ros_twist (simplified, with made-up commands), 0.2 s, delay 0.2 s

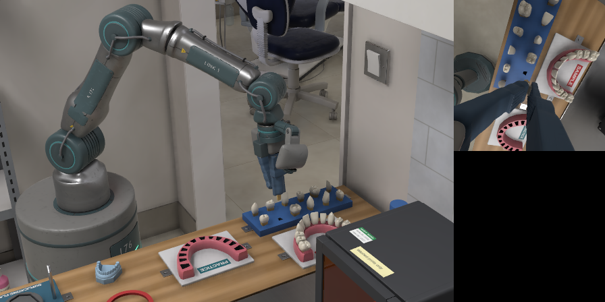R 630 3 104, 11 -4 -99, 83 -55 12, 4. Camera 1175 -1347 958, -40 80 -46, 90 43 -4

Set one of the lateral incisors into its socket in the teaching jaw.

twist: {linear: {x: -0.079, y: -0.102, z: 0.002}, angular: {x: -0.52, y: -0.53, z: 1.78}}
gripper: {position: 0.000}
